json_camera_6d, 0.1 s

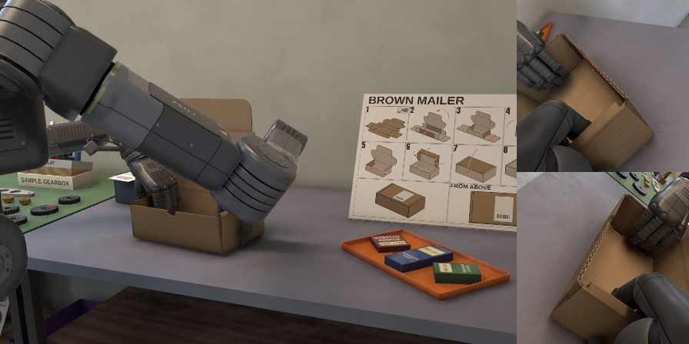R -40 130 1242, 4 97 22, -82 -9 57, 10, tips 16 37 122, 21 61 124, 4 62 124, -12 63 121, -27 64 109. L -229 108 1370, 4 97 23, -74 -13 66, 3, tips 15 -38 123, 18 -57 124, 5 -55 122, -12 -53 120, -27 -58 109. Base. Camera 427, -4 -97 -22
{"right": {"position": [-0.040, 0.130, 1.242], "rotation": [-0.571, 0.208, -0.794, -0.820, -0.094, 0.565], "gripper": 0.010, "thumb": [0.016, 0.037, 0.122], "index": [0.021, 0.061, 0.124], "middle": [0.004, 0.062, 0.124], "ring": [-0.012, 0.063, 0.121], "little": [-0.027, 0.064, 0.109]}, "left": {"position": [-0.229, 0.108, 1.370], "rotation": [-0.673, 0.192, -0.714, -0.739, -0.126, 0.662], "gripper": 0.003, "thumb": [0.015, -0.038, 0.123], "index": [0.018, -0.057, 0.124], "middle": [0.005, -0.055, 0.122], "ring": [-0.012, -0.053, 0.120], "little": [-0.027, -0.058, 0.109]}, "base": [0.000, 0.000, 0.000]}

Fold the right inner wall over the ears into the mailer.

{"right": {"position": [-0.040, 0.129, 1.242], "rotation": [-0.557, 0.208, -0.804, -0.829, -0.091, 0.551], "gripper": 0.000, "thumb": [0.019, 0.063, 0.108], "index": [0.020, 0.044, 0.118], "middle": [0.004, 0.052, 0.120], "ring": [-0.012, 0.057, 0.119], "little": [-0.027, 0.061, 0.109]}, "left": {"position": [-0.228, 0.108, 1.369], "rotation": [-0.673, 0.194, -0.714, -0.739, -0.123, 0.663], "gripper": 0.000, "thumb": [0.015, -0.067, 0.110], "index": [0.020, -0.036, 0.114], "middle": [0.005, -0.047, 0.117], "ring": [-0.012, -0.050, 0.118], "little": [-0.028, -0.059, 0.109]}, "base": [0.000, 0.000, 0.000]}
